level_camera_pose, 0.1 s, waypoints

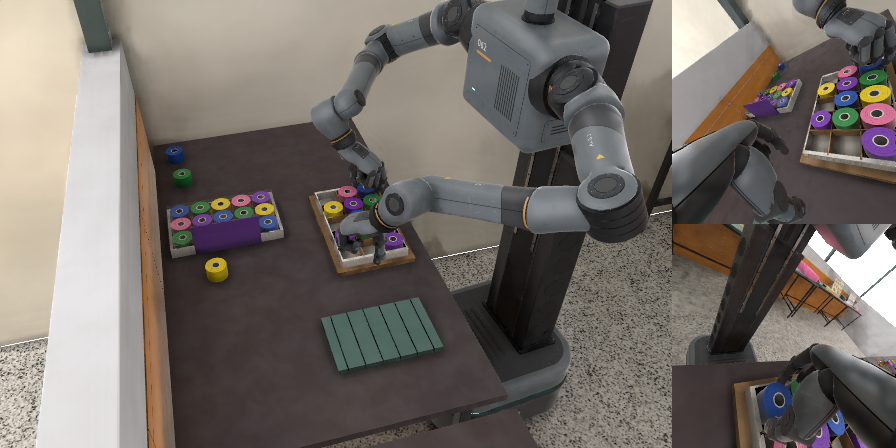R 70 949 1264, 0 100 0, 87 1 -49, 30, tips 16 12 124, 26 70 125, 6 45 64, -14 42 57. L 41 893 957, 0 100 -1, 87 0 -50, 41, tips 17 -7 123, 27 -85 125, 6 -44 75, -13 -40 67. Base. Camera 997, -1 65 76, 100 1 0
R518737566500600500587501451030t500500500i500500500m500500500r500500500 L510723489500600499587500450041t500500500i500500500m500500500r500500500 B500500500

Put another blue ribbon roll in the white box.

R517737566500600501587500450031t500499500i500502500r500499500 L510723489500600500587500451041t500501500
